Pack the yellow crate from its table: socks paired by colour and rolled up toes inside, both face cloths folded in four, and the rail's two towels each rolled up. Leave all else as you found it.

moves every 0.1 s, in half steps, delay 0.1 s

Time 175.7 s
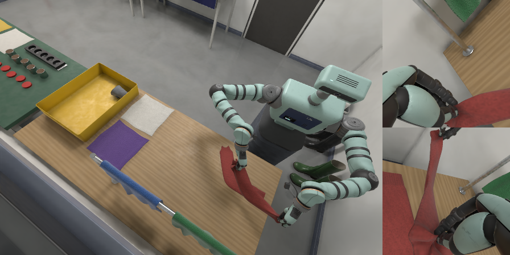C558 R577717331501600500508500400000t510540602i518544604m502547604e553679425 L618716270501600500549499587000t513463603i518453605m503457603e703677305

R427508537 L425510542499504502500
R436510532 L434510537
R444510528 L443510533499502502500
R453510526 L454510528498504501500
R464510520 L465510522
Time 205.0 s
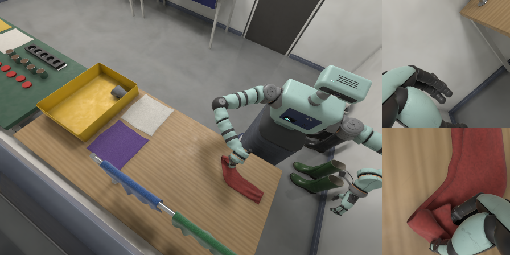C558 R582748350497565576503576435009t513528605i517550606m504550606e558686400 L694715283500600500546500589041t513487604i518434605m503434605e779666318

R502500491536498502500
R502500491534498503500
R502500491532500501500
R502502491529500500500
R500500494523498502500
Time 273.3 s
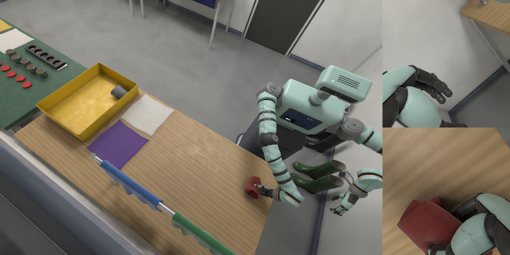C558 R612746309416529547525596486019t513521605i518553606m503553605e616689354 L695715283499600501546500589041t513487604i518434605m503434605e779666318

hold
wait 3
R500494506
hold
hold
R497498505
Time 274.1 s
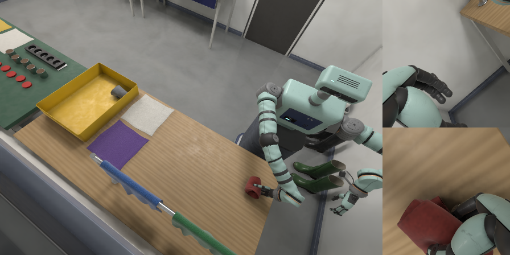C558 R612745309416529546525596486019t513521605i518553606m503553605e616689354 L695715283499600501546500589041t513487604i518434605m503434605e779666318

hold
R499496504
R501496504499502496500
R503500503496502493500
R505502503492502488500
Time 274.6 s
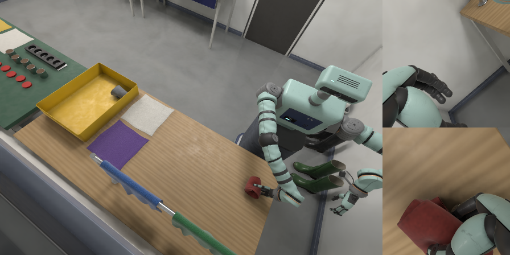C558 R612746309417531547527595485019t513521605i518553606m503553605e615689354 L695715283499600501546500589041t513487604i518434605m503434605e779666318

R509504504491500484500
R507504502489500484500
R507502502489500482500
R505500503491500482500i500500499
R503498503491500484500t500499500i500503500m500503501
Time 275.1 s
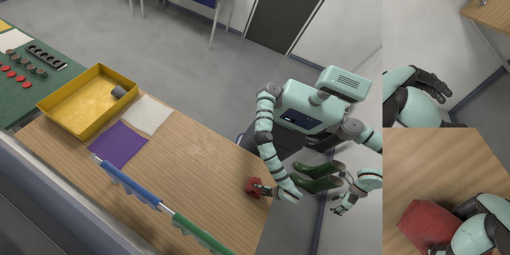C558 R615748308424548543542588477019t513521605i518553606m503553605e607688356 L695715283499600501546500589041t513487604i518434605m503434605e779666318

R501496502492500488500t500498500i500506500m500505501
R501494502492500488500t500494500i500509500m500509500
R499494504493500490500t499498500i500505500m500505500
R499494504495500489500t500494500i500507500m500507500
R499492502495502489500t500498500i500502500m500502500
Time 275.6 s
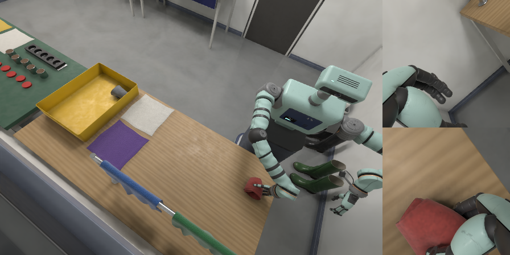C558 R615748308429559539552581471032t513517605i518562606m503562606e600687359 L695715283499600501546500589041t513487604i518434605m503434605e779666318

R501492502493502490500t500493500i500506500m500506500
R502492501492500488500t500497500i500502500m500502500
R504492501494500487500t500494500i500506500m500506500
R508488498494500487500t500497500i500503500m500503500e493494504
R513486496492500488500t500495500i500505500m500505500
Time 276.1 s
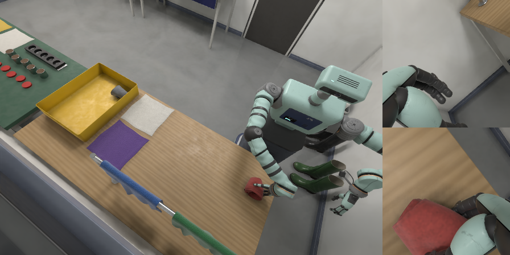C558 R617747307437569536560572466046t513510605i518569606m503569606e595686361 L694715283499600501546500589041t513487604i518434605m503434605e779666318

R515484496492500488500
R513484494492500488500t500495500i500505500m500505500
R509484495492500486500t500496500
R504484501491500484500t500496500i500504500m500504500
R499484504488500480500t500495500i500504500m500504500
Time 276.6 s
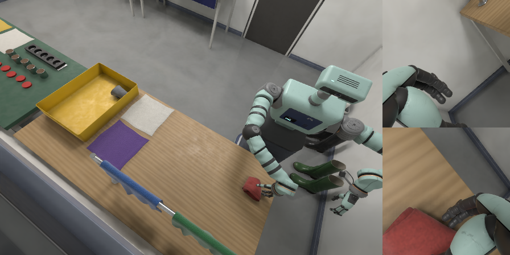C558 R621743305447579530569561461057t513504605i518575606m503575606e592685363 L695715283499600501546500589041t513487604i518434605m503434605e779666318

R497482505487500477500
R493482506487500475500t500496500i500504500m500504500
R490482507485500475500
R488480510485500475500t500496500i500504500m501504500
R488480510487500475500
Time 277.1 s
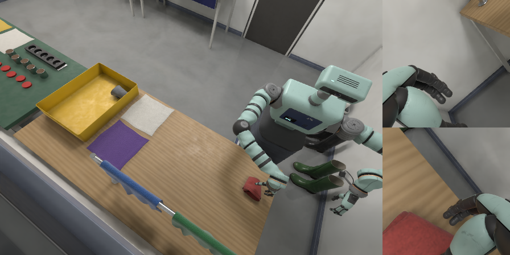C558 R620740306464591520580541455068t512499605i518580606m503579606e582687369 L695715283499600501546500589041t513487604i518434605m503434605e779666318

R484480511487500475500t500496500i500503500m500504500
R483480513486500473500
R481482514487500475500t500498500i499503500m500503500
R481484514487500477500
R483486513488500480500t500498500m500502500
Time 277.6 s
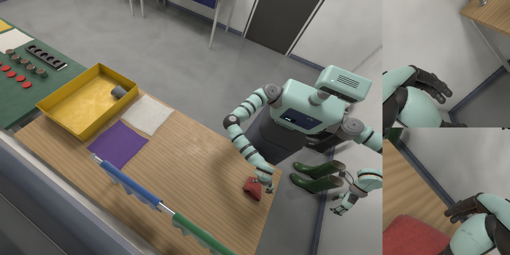C558 R615735308489599506587512452078t512494605i518585605m503584606e570693382 L694715283499600501546500589041t513487604i518434605m503434605e779666318

R484488511492500486500
R490490507495500491500
Rm500500499
hold
R501498504
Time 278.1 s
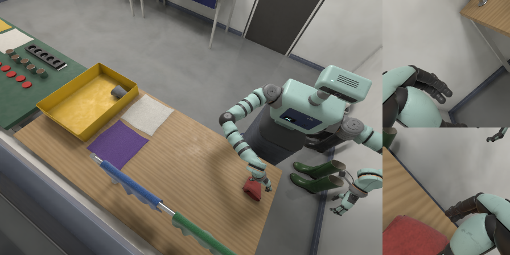C558 R613733309497600502587504451080t512493604i517585605m503585605e567695385 L694715283499600501546500589041t513487604i518434605m503434605e779666318

hold
hold
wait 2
R500498500
hold
hold
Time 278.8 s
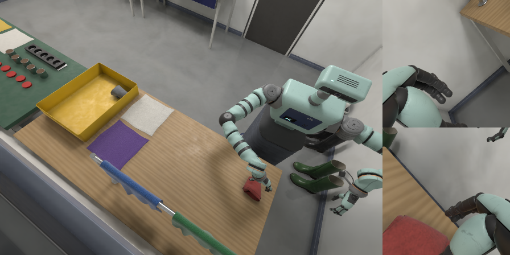C558 R614734309497600502587504451080t512493604i517585605m503585605e568695385 L694715283499600500546500589041t513487604i518434605m503434605e779666318

hold
R500500506496500493500i500501500m500501501
R501506510492498486500t500498499i500502499m500503500
R498512515488498480500
R496516516487498477500i500503499m500502500
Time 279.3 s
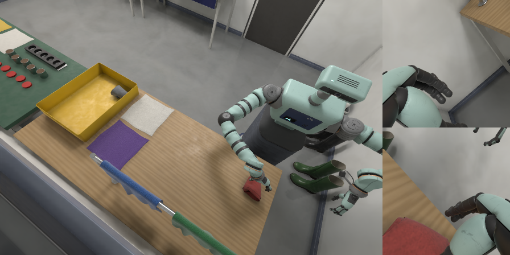C558 R614735310504600498588496452081t512492604i517585606m503587605e567698387 L695715283499600501546500589041t513487604i518434605m503434605e779666318

R497518513487496477500t501498500i500505499m500502500
R496520509487496477500
R498522507492498486500
R501526504496500495500
R503526503
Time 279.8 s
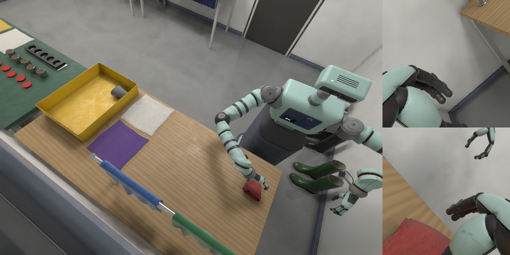C558 R614742312522597489586475455081t513490603i517589604m503589605e565710396 L694715283499600500546500589041t513487604i518434605m503434605e779666318

R502528501
R501530502
R499530502
R501522502
R501516502
